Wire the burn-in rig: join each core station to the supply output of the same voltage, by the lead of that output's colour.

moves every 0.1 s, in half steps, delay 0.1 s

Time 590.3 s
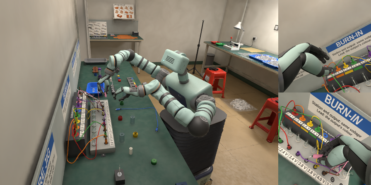C526 R448635515517597483406511467005t513529604i520547605m506546605e483597603 L475620468437577510575557535021t513478605i520444606m505444605e569620418

R479520584526460532500e509518560 L511500489497498473500
R479522584526462532500 L511500489497496473500
R479520584526460532500 L512500487497496475500
R479520584526460532500 L512498487495498475500
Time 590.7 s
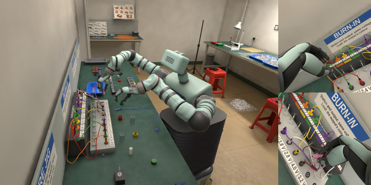C526 R442640534494600504419498441005t513529604i520547605m506546605e486602618 L478621465453588507584542535021t513478605i520444606m505444605e569614419

R479522584526460532500 L512500487495498473500
R480526580524462529500 L510500487497498473500
R483534568521468525500 L510500487497496475500
R489546551516476520500 L512502487497496475500
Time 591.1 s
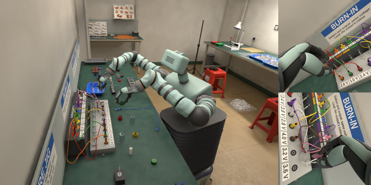C526 R437647552469594516440494420005t513529604i520547605m506546605e492608632 L480622462471596504590525536021t513478605i520444606m505444605e568610421

R494560530509486511500 L512502487497498473500
R499566510503494504500 L510500487495498473500
R502560502 L510500487495498475500
R502550500 L510502487497498477500
